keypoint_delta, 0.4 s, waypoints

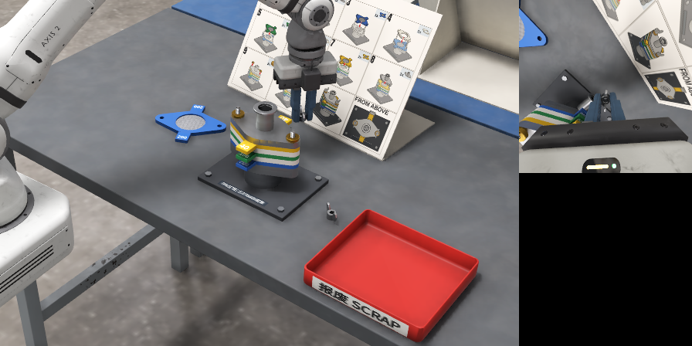R 103 887 1408, -1 100 -1, 96 1 27, 16. Base. Camera 978, 1 59 81, 100 -2 0

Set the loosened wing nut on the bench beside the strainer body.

R518573509517500505487499495 B500500500
